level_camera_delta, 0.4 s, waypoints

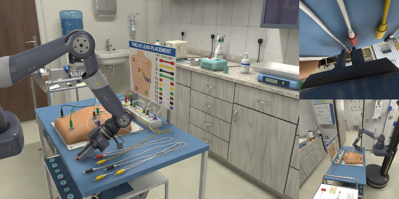R -280 548 902, -73 61 -31, 40 0 -92, 21. Base. Camera 563, 0 32 95, 100 1 0

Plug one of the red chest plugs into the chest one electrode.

R501500500500500500479 B500500500
